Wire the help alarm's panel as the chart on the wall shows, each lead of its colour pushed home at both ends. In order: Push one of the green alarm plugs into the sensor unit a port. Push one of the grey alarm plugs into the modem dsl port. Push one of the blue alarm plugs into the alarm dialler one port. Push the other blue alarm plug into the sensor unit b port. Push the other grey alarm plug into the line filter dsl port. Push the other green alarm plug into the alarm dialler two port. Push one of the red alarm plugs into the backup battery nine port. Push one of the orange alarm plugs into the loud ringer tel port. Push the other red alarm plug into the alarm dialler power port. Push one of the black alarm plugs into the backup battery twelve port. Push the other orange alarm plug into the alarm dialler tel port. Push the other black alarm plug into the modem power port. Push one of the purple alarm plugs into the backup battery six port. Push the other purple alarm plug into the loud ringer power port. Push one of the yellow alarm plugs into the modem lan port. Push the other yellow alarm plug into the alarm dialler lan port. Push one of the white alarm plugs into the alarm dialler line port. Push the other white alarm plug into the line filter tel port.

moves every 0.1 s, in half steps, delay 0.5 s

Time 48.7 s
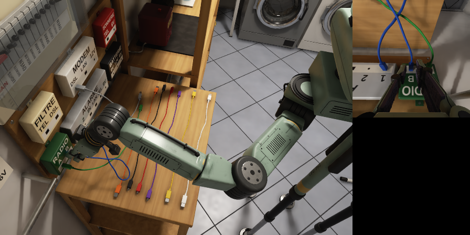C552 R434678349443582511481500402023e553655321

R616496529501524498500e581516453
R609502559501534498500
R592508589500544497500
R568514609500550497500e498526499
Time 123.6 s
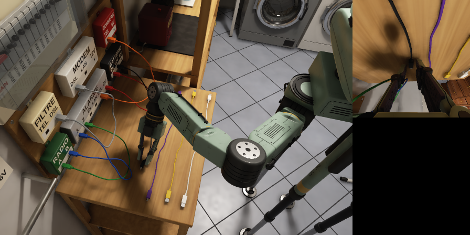C552 R484710363480582447593500464023e551643325

hold
hold
hold
hold
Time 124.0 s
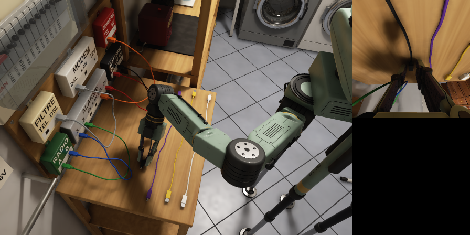C552 R484711363480582446593500464021e550643326

hold
R500500500
R500492503
R502478504
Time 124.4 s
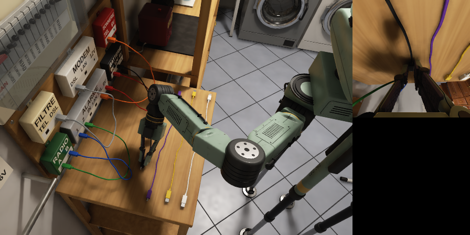C552 R484712363480582447593500464012e550643326

R502456507
R503436513500504500500
R494416529500522500500e512454507
R483406546499542502500e515446510
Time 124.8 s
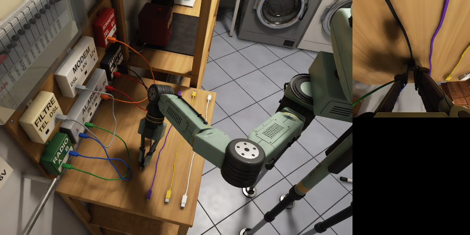C552 R484712363480582447593500464012e550643326

R476400558499552502500
R470402561500556500500
R466404563500558500500e511466509
R466402566500560500500e501490506
